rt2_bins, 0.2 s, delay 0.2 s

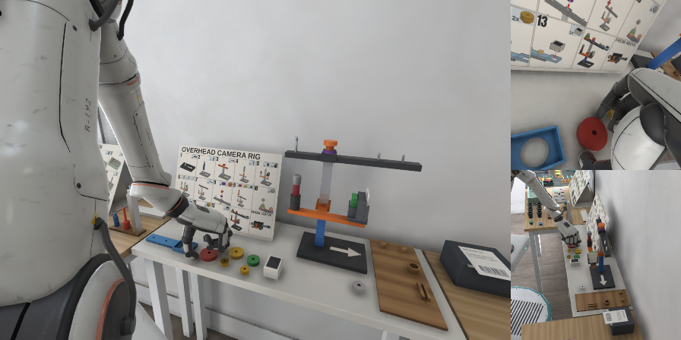R 436 284 13, 0 0 -100, 91 -41 0, 39, tips 21 25 168, 22 107 168, 9 62 105, -14 57 94, -30 55 85. Camera 74 -211 481, 72 62 -31, 65 -76 1

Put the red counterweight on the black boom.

0 128 128 124 128 128 128 205 129 132 124 129 125 125 128 128 128 128 128 128 128 128 128
